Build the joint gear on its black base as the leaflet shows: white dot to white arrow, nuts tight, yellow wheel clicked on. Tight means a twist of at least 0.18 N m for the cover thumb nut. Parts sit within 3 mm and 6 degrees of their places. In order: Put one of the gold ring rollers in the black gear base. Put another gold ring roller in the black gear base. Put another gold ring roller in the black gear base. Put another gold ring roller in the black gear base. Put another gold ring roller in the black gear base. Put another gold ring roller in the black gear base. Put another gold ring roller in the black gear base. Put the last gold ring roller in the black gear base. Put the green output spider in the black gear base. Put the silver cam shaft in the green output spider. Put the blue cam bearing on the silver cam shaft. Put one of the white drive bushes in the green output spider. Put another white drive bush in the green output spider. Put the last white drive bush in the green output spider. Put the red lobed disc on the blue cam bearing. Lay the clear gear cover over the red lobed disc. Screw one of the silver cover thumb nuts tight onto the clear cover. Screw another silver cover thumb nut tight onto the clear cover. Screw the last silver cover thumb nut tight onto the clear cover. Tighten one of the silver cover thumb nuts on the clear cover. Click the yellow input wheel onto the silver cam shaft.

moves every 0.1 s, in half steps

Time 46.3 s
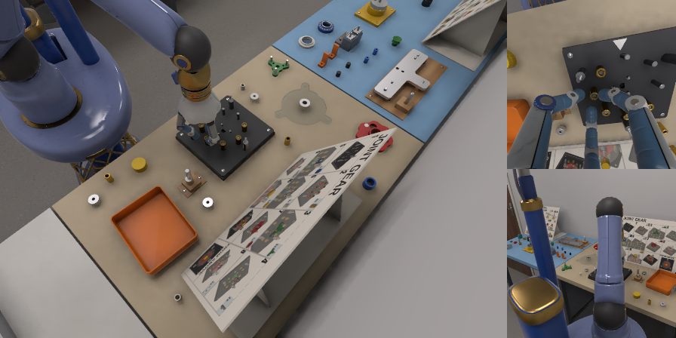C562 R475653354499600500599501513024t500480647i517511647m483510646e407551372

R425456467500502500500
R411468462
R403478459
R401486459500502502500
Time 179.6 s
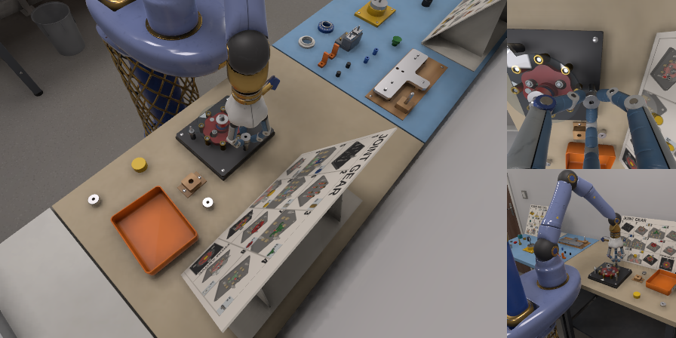C562 R502652350499600499523500403020t500482645i516508646m485509646e489532407

R496498498498608500500e535514520
R496498498498608500500
R496498498498608500500
R496498498498608500500
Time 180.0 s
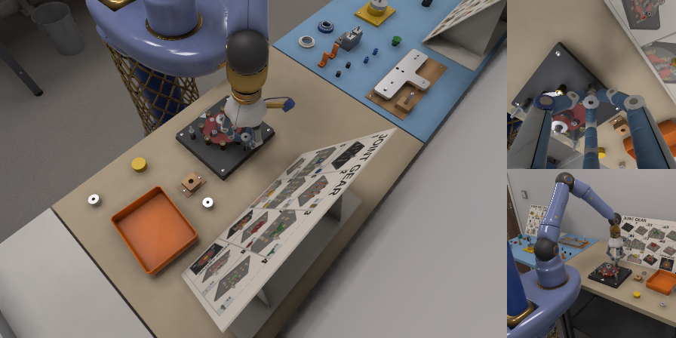C562 R502652350500600499446499416020t500481646i515508645m484508646e496535411

R496498498498610500500
R496498498498608500500
R496498498498608500500t500511495i486495493m513493493
R498498498500608500500e540528521
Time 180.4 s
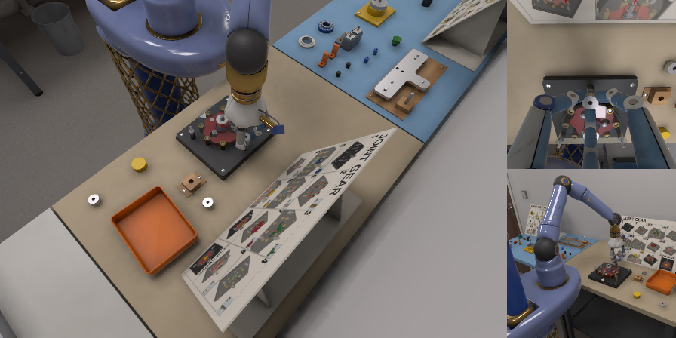C562 R502652350500600499402499480020t500481646i514508645m483508646e503539414

R498498498500608502500
R498498498498608502500i488494494m515494493
R498498498498608500500
R498498498498602500500
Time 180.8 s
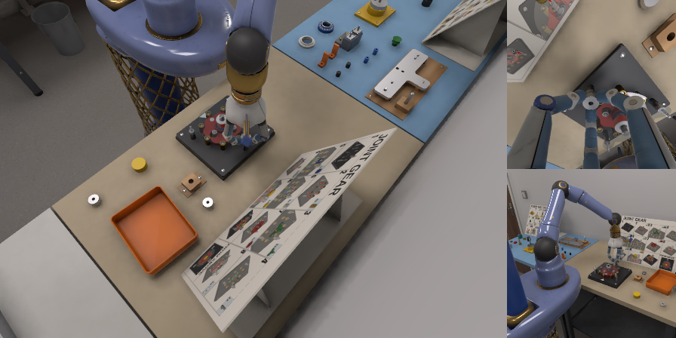C562 R502652350499600499417500556020t500482645i514509645m483509646e510545418

R498498498498564500500
R498498498500524500500i489493493m516492491
hold
hold
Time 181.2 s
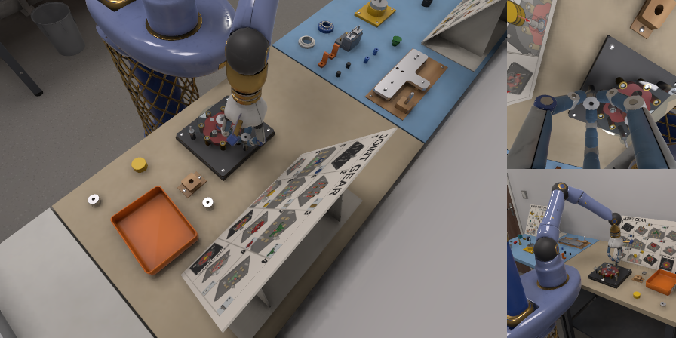C562 R502652350499600499430500571020t500482645i514509645m483510646e512547419

R498498498500500502500t500507497i491494495m512493494
Rt500502499i497498498m504498498
R498498498500496500500t500499500i500501500m499500500
R498498498500482500500t500499500i501501500m499500500
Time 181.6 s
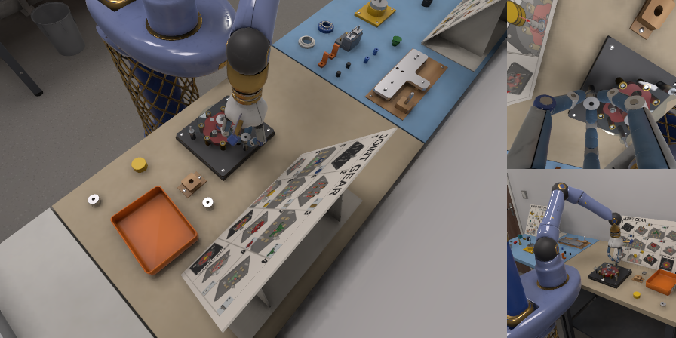C562 R502652350499600499429500570023t500481645i515510646m481511647e513547419

R498500500500446500500t500498500i501501500m499501500
R498500500500410500500t500498500i502501500m499501500
R498500500502392500500t500496500i503501500m498502499e471474486
R498500500502390502500
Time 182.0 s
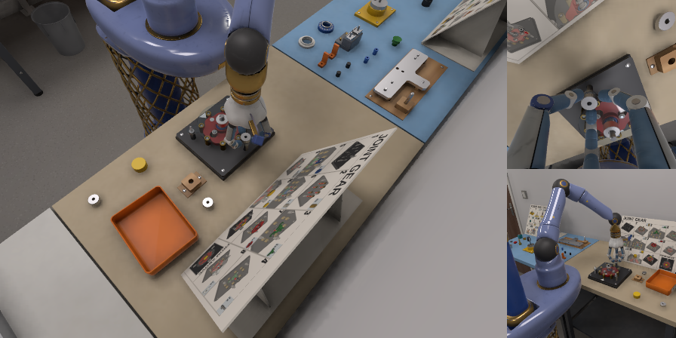C562 R502652350499600499401499512029t500478646i517511646m479512646e508543417

R500500502502390502500m499501500
R500498502502390500500i503501500
R500498500502390500500t500499501i503502501
R500500500502390500500
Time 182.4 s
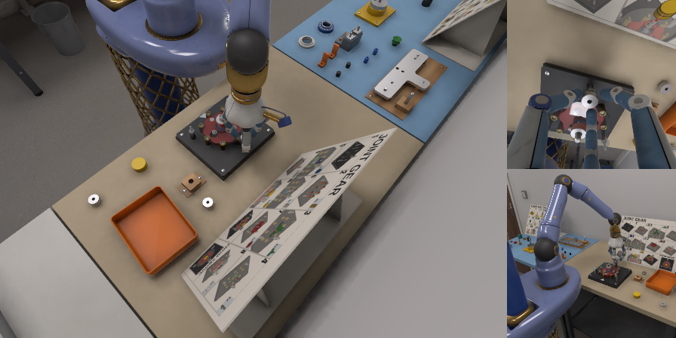C562 R502652350499600499423498436033t500476646i520512646m478513647e501538413

R500500500502390500500
R500500500502390500500t500499500e471484482
R500498500502390500500i501500500
R500498500502390500500
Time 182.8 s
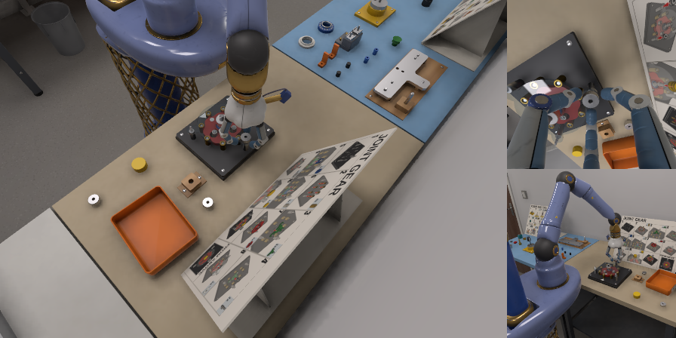C562 R502652350499600499494499400034t500475646i521513646m478512647e494534409

R500500500502390500500
R500500500502392500500
R500500500502392500500
R500498500502390500500
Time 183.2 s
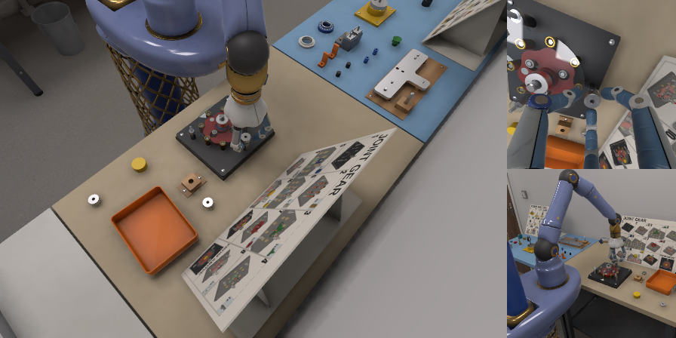C562 R502652350499600499568500426034t500475646i522512646m478512647e487531405

R500498500502390500500e477496488
R500500500502390500500
R500500502502390500500
R500498500502392500500
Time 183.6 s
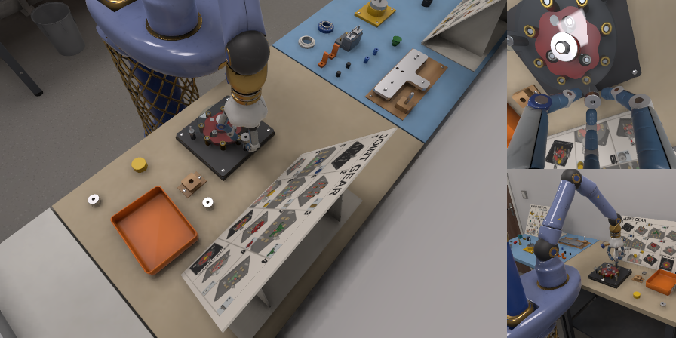C562 R502652350499600499599501489034t500475646i522512646m478512647e481530402

R500500500502390500500
R500500500502390500500
R500500500502390500500
R500500502500390500500
